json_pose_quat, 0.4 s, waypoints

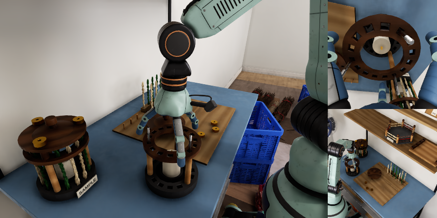R 300 177 940, 1 1 -100, 33 95 2, 142, tips 0 -93 140, 81 46 140, -81 47 140. Base. Camera 103 558 1258, 44 -77 -47, -87 -50 0
{"arm": {"position": [0.300, 0.177, 0.940], "rotation": [0.003, 0.165, 0.986, 0.007], "gripper": 0.142, "thumb": [0.000, -0.093, 0.140], "index": [0.081, 0.046, 0.140], "middle": [-0.081, 0.047, 0.140]}, "base": [0.000, 0.000, 0.000]}

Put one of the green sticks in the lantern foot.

{"arm": {"position": [0.322, 0.154, 0.963], "rotation": [0.004, 0.155, 0.988, 0.008], "thumb": [0.000, -0.079, 0.147], "index": [0.069, 0.040, 0.146], "middle": [-0.068, 0.039, 0.146]}}
